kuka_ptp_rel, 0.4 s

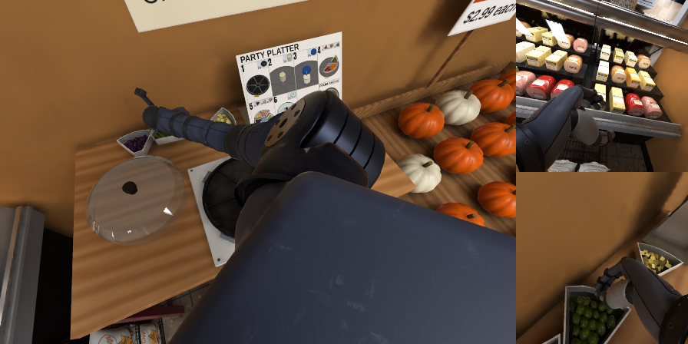R joints 33 28 -19 56 -9 -74 129, 625 -521 883, 50 -12 -86, -35 -93 -8, 0, tips 15 40 123, 23 52 125, 6 52 124, -10 40 61, -21 40 55. L joints -14 63 -9 128 0 -61 136, 498 372 1046, 70 -33 -64, -42 -91 0, 52, tips 15 -13 124, 24 -80 125, 6 -80 125, -10 -40 66, -22 -39 60. Torso joints 833. Base. Head -68 58. Camera 76 -63 1529, 20 -48 -85, -92 -38 0

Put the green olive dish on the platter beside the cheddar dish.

R: PTP_REL {A1 -3.86, A2 1.72, A3 1.32, A4 8.18, A5 0.87, A6 -4.42, A7 -0.43}
R: SET_ring({ring_x 0.2, ring_y 0.8, ring_z -4.1})
R: SET_little({little_x -0.8, little_y 0.6, little_z -2.6})
L: PTP_REL {A1 -0.11, A2 0.04, A3 0.08, A4 0.01, A5 -0.01, A6 0.06, A7 0.06}
L: GRIP(52.1)
